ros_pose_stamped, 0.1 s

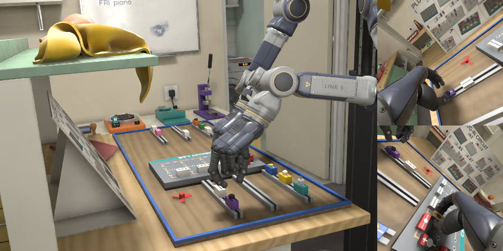R 450 43 51, 3 -3 -100, 100 4 3, 15, tips 16 31 124, 24 62 125, 7 61 126, -10 43 56, -22 42 51. L 551 282 88, 0 0 -100, -100 0 0, 25, tips 15 -27 124, 23 -67 125, 6 -67 125, -10 -40 66, -21 -39 59. Base. Camera 881 1039 424, -29 -92 -24, -95 32 -6
right_pose: {position: {x: 0.4503, y: 0.0432, z: 0.0513}, orientation: {x: 0.694, y: 0.719, z: 0.000, w: 0.022}}
right_gripper: {position: 0.0152}
right_thumb: {thumb_x: 0.0158, thumb_y: 0.0310, thumb_z: 0.1241}
right_index: {index_x: 0.0241, index_y: 0.0616, index_z: 0.1252}
right_middle: {middle_x: 0.0069, middle_y: 0.0609, middle_z: 0.1256}
right_ring: {ring_x: -0.0103, ring_y: 0.0429, ring_z: 0.0555}
right_little: {little_x: -0.0220, little_y: 0.0420, little_z: 0.0509}
left_pose: {position: {x: 0.5509, y: 0.2824, z: 0.0877}, orientation: {x: 0.705, y: -0.709, z: 0.000, w: 0.000}}
left_gripper: {position: 0.0249}
left_thumb: {thumb_x: 0.0150, thumb_y: -0.0269, thumb_z: 0.1240}
left_index: {index_x: 0.0235, index_y: -0.0668, index_z: 0.1253}
left_middle: {middle_x: 0.0061, middle_y: -0.0669, middle_z: 0.1249}
left_ring: {ring_x: -0.0100, ring_y: -0.0402, ring_z: 0.0663}
left_little: {little_x: -0.0210, little_y: -0.0393, little_z: 0.0594}
base: {forward: 0.0000, left: 0.0000, turn_left: 0.000}

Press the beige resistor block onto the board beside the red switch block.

right_pose: {position: {x: 0.4472, y: 0.0413, z: 0.0619}, orientation: {x: 0.694, y: 0.719, z: 0.001, w: 0.023}}
right_gripper: {position: 0.0198}
right_thumb: {thumb_x: 0.0158, thumb_y: 0.0280, thumb_z: 0.1231}
right_index: {index_x: 0.0241, index_y: 0.0646, index_z: 0.1242}
right_middle: {middle_x: 0.0069, middle_y: 0.0639, middle_z: 0.1246}
right_ring: {ring_x: -0.0106, ring_y: 0.0423, ring_z: 0.0560}
right_little: {little_x: -0.0216, little_y: 0.0419, little_z: 0.0509}
left_pose: {position: {x: 0.5498, y: 0.2824, z: 0.0884}, orientation: {x: 0.705, y: -0.709, z: 0.001, w: 0.001}}
left_gripper: {position: 0.0248}
left_thumb: {thumb_x: 0.0151, thumb_y: -0.0267, thumb_z: 0.1241}
left_index: {index_x: 0.0235, index_y: -0.0669, index_z: 0.1253}
left_middle: {middle_x: 0.0061, middle_y: -0.0661, middle_z: 0.1248}
left_little: {little_x: -0.0207, little_y: -0.0393, little_z: 0.0595}
